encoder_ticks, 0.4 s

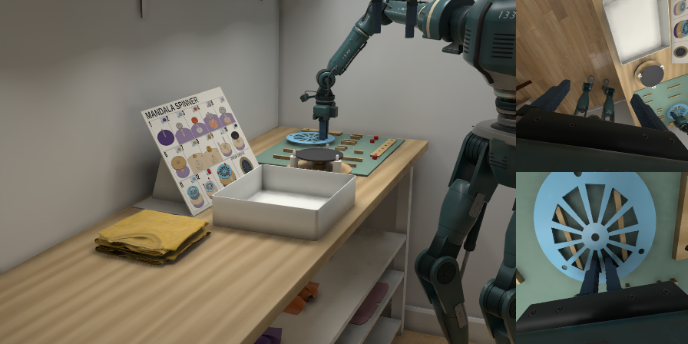R joints 30 98 -87 81 -66 36 26, 195 -645 28, 1 0 -100, -82 -58 0, 13. L joints 128 10 -110 62 -51 97 -132, 507 51 477, 0 0 -100, 0 -100 0, 110. Torso joints 447. Base. Camera 1766 1499 668, -50 -82 -28, -86 52 0
2384,3162,1063,2972,1301,2460,2343,13,3503,2156,793,2756,1463,3152,550,110,447,0,0,2048

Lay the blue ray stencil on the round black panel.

2384,3163,1064,2972,1302,2460,2342,0,3503,2156,793,2756,1463,3153,550,110,447,0,0,2048
